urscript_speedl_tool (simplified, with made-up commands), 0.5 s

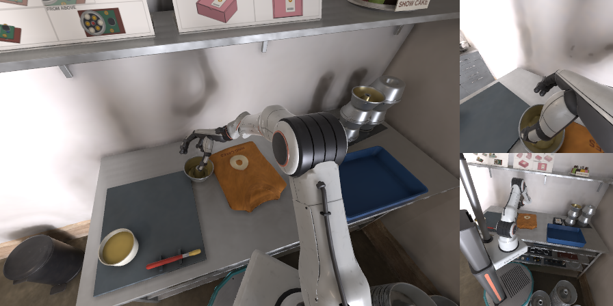R -168 662 521, -50 74 -45, -67 0 74, 107, tips 21 3 177, 33 131 178, 9 132 178, -14 57 94, -31 55 85. Base. Head 26 50. Camera 1645, 0 77 64, 100 0 0

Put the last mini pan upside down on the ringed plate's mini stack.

speedl(in_tool([-0.019, -0.018, 0.004, 0.14, -1.02, -0.30]), a=5)
rq_move(128)
set_thumb([0.000, 0.031, 0.000])
set_index([0.000, -0.034, 0.000])
set_middle([0.000, -0.040, 0.000])
set_ring([0.000, 0.000, 0.000])
set_little([0.000, 0.000, 0.000])
set_base([0.000, 0.000, 0.000])
set_head([0.00, 0.00])
